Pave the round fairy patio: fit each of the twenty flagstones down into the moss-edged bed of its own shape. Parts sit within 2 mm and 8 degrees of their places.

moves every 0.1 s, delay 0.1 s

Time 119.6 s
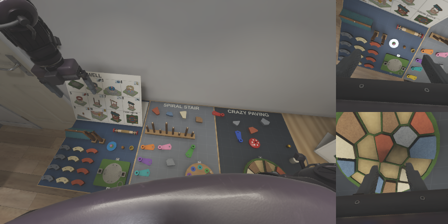C556 R622663265500600500600500492048e630524237 L420591333500600500599500514110e394509264 E492556

R468500538500483500500
R469500538500483500500
R468499538500483500500
R468499538500483500500
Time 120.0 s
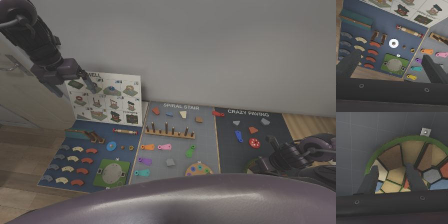C556 R608663283500600500598500519048e633533244 L420591333500600500599500514110e394509264 E492556

R469500539500483500500
R469500539500482500500
R469499538500482500500
R468499538500483500500
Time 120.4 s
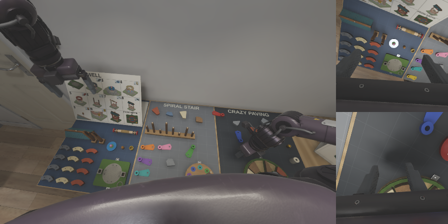C556 R594663300500600500590500545048e633548256 L420591333500600500599500514110e394509263 E492556

R468499538500483500500e487532536
R468499538500483500500
R469499538501483500500
R468500538500483500500
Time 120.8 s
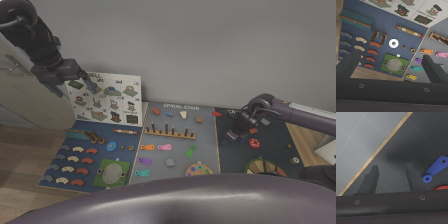C556 R580663318500600500574500567048e628563271 L420591332500600500599500514110e394509263 E492556

R469500538500482500500
R469499538501482500500
R469499538501483500500e468508538
R469499537500483500500e465501539
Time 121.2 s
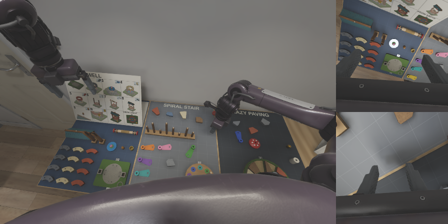C556 R567663335500600500553500585048e617572286 L420591332500600500599500514110e394509263 E492556

R474499532500483500500e468495534
R480500524501483500500e474494526
R487501516501487500500
R493501508500491500500
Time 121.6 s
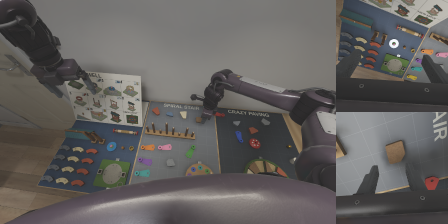C556 R555663350500600500529500596048e604570300 L420591332500600500599500514110e394509262 E492556

R497500503
R500499500501499500500
hold
R500500498
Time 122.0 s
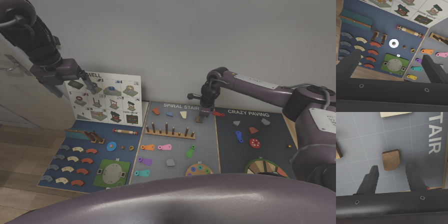C556 R553664352500600500521500598048e601570302 L420591332500600500599500514110e394509263 E492556

R500502498500500500500
R500512499
R500522499
R500519498500499500500
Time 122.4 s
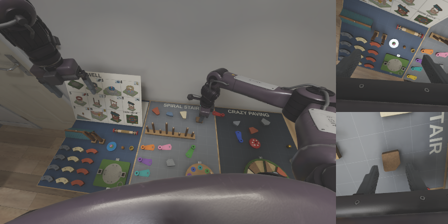C556 R553666352500600500521500598048e601571302 L420591332500600500599500514110e394509263 E492556

R500510499
R500504499
hold
hold
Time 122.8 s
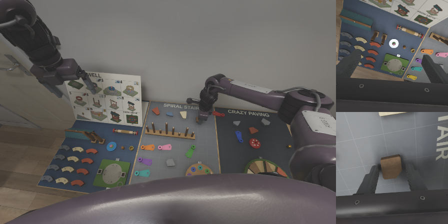C556 R553672352500600500520500598048e599573302 L420591332500600500599500514110e394509263 E492556

R500498499500500500481
hold
hold
R500500499
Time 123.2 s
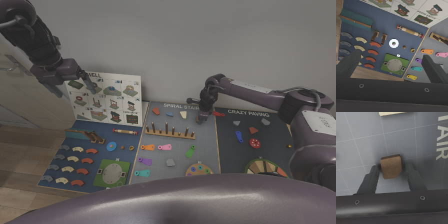C556 R553672352500600500520500598040e599573302 L420591332500600500599500514110e394509263 E492556

hold
hold
R500500499500500500491
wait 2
R500491499
R501481497501502500500
